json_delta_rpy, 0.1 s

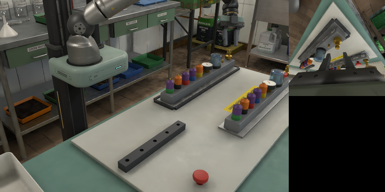R 526 456 135, 37 -43 -83, 66 75 -9, 38. Camera 1079 -722 542, -59 65 -48, 74 68 0

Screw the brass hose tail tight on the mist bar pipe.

{"arm": {"position": {"x": 0.5, "y": -0.4, "z": 1.2}, "rotation": {"roll": 2.6, "pitch": 3.0, "yaw": 1.0}}}
